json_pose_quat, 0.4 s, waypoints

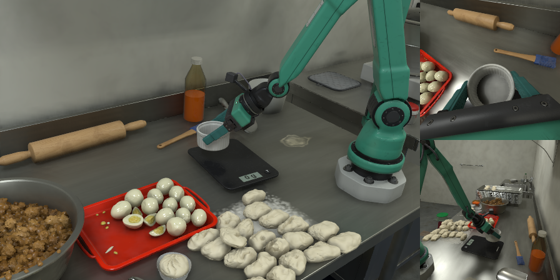R 428 -8 95, 72 -1 -70, -2 -100 0, 88. Camera 325 1003 619, 9 -87 -48, -99 -14 7
{"arm": {"position": [0.428, -0.008, 0.095], "rotation": [0.003, 0.921, -0.010, 0.389], "gripper": 0.088}}

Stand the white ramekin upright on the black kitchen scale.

{"arm": {"position": [0.409, -0.012, 0.056], "rotation": [0.005, 0.922, -0.012, 0.387], "gripper": 0.083}}
